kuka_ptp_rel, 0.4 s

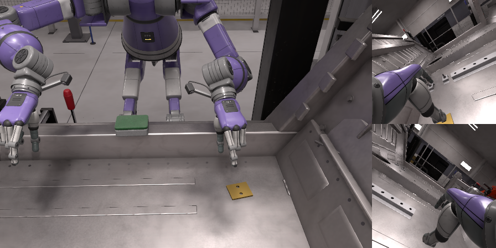R joints 127 47 -91 89 -145 50 -113, 751 -225 476, 39 -2 -92, 92 -5 39, 47, tips 16 4 123, 15 89 124, 6 43 74, -10 40 66. L joints 77 28 -22 98 9 -71 36, 710 246 424, 37 4 -93, -91 -20 -36, 55, tips 15 1 124, 15 -94 125, 6 -44 74, -10 -40 66. Torso joints 194. Camera 1277 127 947, -80 2 -60, 2 100 0

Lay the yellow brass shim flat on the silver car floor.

R: GRIP(46.8)
L: PTP_REL {A1 -0.24, A2 -0.01, A3 0.20, A4 0.14, A5 0.03, A6 0.51, A7 0.20}
L: GRIP(55.1)
